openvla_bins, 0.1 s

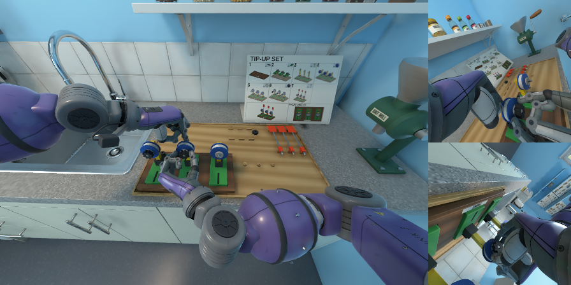R -85 38 397, 1 -72 69, -97 15 17, 29, tips 15 24 124, 23 68 126, 7 69 126, -10 40 66. L -87 -9 415, 32 58 75, -74 65 -19, 0, tips 21 -44 80, 17 -50 125, 6 -44 74, -10 -40 66. Base. Head 2 44. Camera 425, 0 -72 -69

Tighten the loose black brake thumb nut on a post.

128 128 128 127 155 101 50 128 128 128 128 128 128 128 128 128 128 128 128 128 128 128 128 128 128 0 128 128 128 128 128 128 128 128 128 128 128 128 128 128 128 128 128
